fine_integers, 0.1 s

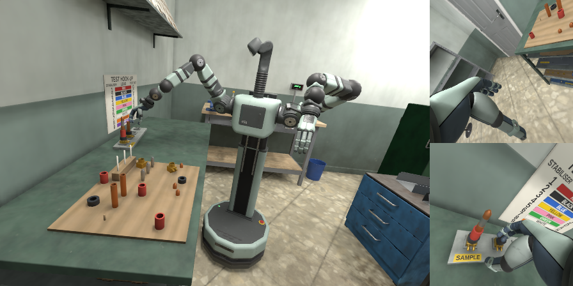R 439 -588 148, 27 -1 -96, -8 -100 -1, 44, tips 12 11 104, 20 68 105, 5 68 105, -8 34 55. L 505 266 242, 0 0 -100, -100 0 0, 81, tips 13 10 103, 18 -89 104, 3 -89 105, -11 -90 102. Base. Camera 1244 234 455, -87 -35 -34, -41 91 11
43895,-58838,14828,31055,-1245,4310,4437,1246,1087,10434,1992,6785,10520,502,6784,10534,-819,3373,5513,50509,26646,24179,22205,-22203,-28,8060,1262,1030,10332,1774,-8899,10427,337,-8948,10526,-1055,-9013,10209,0,0,0

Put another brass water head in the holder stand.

45883,-53817,13833,31167,-1255,3690,4469,1213,1020,10443,1987,6779,10522,503,6831,10462,-817,3348,5446,50453,26634,24221,22206,-22206,-7,8060,1261,1030,10332,1774,-8899,10427,337,-8948,10526,-1055,-9013,10209,10,4,0
